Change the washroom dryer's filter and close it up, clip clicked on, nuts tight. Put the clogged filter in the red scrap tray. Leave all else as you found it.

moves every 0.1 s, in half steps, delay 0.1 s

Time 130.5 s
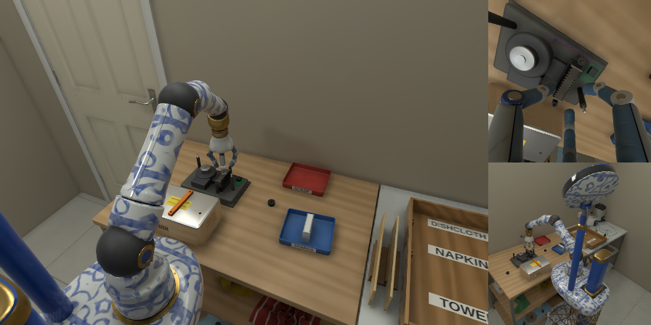C536 R472675480500600500589500455049t500467646i528516647m472516646e459572411

R500522500t500501500i498499500m501499500
R499542501t500505499i494496498m506497499e509520510
R499548501t500501500i498499500m501500500
R500542500t500505499i494496498m506497498
R499534499t500499501i503502501m498501501
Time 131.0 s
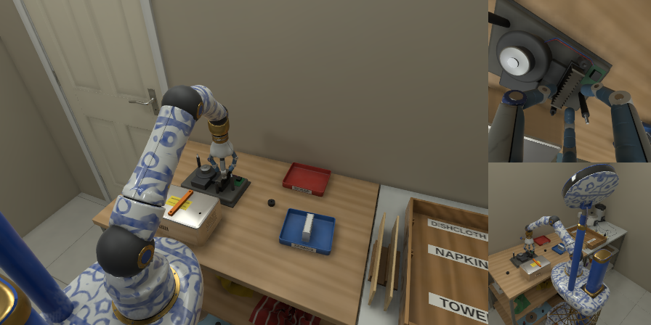C536 R472682481500600500589500455042t500469646i524514646m475515646e460575413

R500526500
R500514500t500498501
R500504500
hold
Rt500506500i495497500m505497500
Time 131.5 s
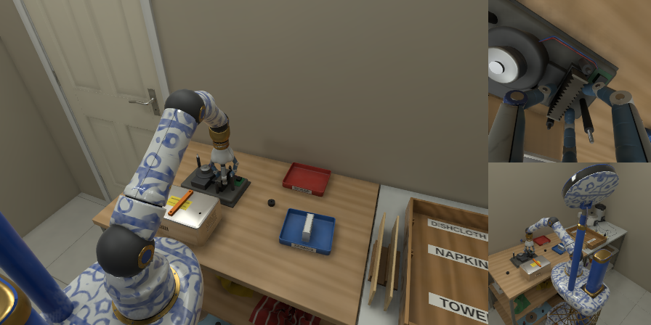C536 R472687481500600500589500455046t500469647i527516647m473515647e460578415

Rt500512500i490494500m510494500
Rt500513500i490494500m511494500
Rt500503500i495497500m505497500
Rt500504497i497497497m503497497
Rt500508495i492493494m507493494
